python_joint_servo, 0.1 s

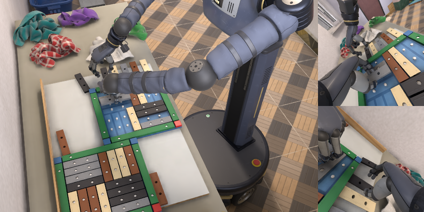R joints 3 48 -28 112 13 -66 57, 465 -313 788, -1 0 -100, 96 -28 -1, 36, tips 15 21 125, 24 72 125, 6 72 125, -10 40 66, -21 39 60. L joints 65 -4 -97 46 116 -49 -73, 501 -152 791, -2 -6 -100, 26 96 -7, 23, tips 15 -28 124, 24 -65 126, 6 -66 125, -10 -43 56, -22 -41 51. Torso joints 735. Base. Camera 909 758 1810, -38 -56 -74, -83 56 0
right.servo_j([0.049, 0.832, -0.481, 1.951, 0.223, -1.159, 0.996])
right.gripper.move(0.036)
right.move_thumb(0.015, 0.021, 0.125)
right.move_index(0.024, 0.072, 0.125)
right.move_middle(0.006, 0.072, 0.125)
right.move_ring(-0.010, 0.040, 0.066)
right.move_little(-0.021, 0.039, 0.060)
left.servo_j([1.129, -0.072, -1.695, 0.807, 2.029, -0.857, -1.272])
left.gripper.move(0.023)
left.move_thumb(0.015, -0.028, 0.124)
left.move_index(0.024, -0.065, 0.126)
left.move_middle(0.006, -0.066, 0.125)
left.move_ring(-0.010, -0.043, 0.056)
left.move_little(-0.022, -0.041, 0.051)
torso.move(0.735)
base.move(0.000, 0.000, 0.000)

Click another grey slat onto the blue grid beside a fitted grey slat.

right.servo_j([0.048, 0.830, -0.482, 1.950, 0.220, -1.158, 0.997])
right.move_thumb(0.015, 0.022, 0.125)
right.move_index(0.024, 0.073, 0.126)
right.move_middle(0.006, 0.073, 0.126)
right.move_little(-0.021, 0.039, 0.059)
left.servo_j([1.130, -0.069, -1.699, 0.817, 2.022, -0.844, -1.262])
left.gripper.move(0.008)
left.move_thumb(0.016, -0.038, 0.121)
left.move_index(0.023, -0.058, 0.124)
left.move_middle(0.006, -0.061, 0.124)
